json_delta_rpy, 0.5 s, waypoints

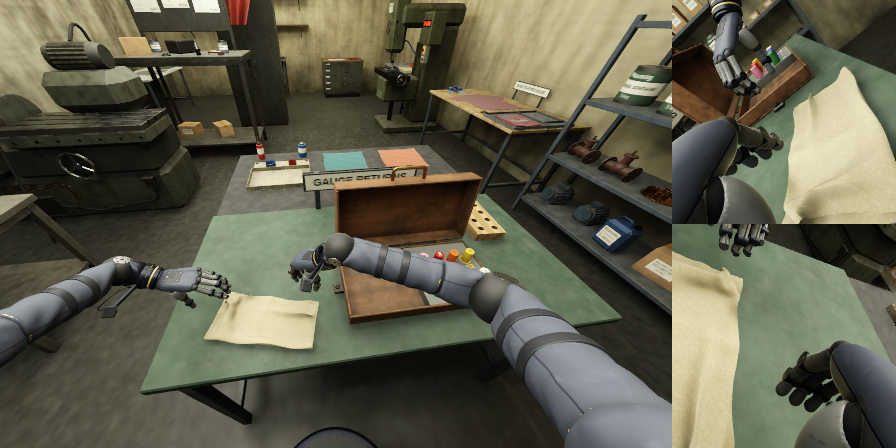R 509 89 113, 0 0 -100, 53 85 0, 50, tips 15 14 124, 21 79 125, 4 79 126, -12 80 121, -28 82 109. L 473 375 77, 4 -37 -93, -9 92 -37, 96, tips 15 12 123, 21 -105 124, 4 -106 125, -13 -105 122, -28 -99 105. Base. Head 0 42. Camera 134 0 682, 74 0 -67, 0 -100 0

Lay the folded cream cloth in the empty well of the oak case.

{"right": {"position": {"x": -9.9, "y": 38.7, "z": -14.7}, "rotation": {"roll": -0.1, "pitch": 0.1, "yaw": 7.9}, "grip": 0.57, "thumb": {"thumb_x": 0.0, "thumb_y": -2.0, "thumb_z": 0.0}, "index": {"index_x": 0.0, "index_y": 2.0, "index_z": 0.0}, "middle": {"middle_x": 0.0, "middle_y": 3.0, "middle_z": 0.0}, "ring": {"ring_x": 0.0, "ring_y": 3.0, "ring_z": 0.0}, "little": {"little_x": 0.0, "little_y": 3.0, "little_z": 0.0}}, "left": {"position": {"x": -42.4, "y": -35.5, "z": 5.2}, "rotation": {"roll": 6.6, "pitch": 0.7, "yaw": -1.8}, "grip": 0.69, "thumb": {"thumb_x": 0.1, "thumb_y": -20.3, "thumb_z": 1.2}, "index": {"index_x": -0.1, "index_y": 19.5, "index_z": 1.3}, "middle": {"middle_x": 0.0, "middle_y": 19.9, "middle_z": 0.0}, "ring": {"ring_x": 0.3, "ring_y": 19.2, "ring_z": -0.2}, "little": {"little_x": 0.8, "little_y": 12.7, "little_z": 4.4}}, "head": {"pan": 0.2, "tilt": 0.0}}
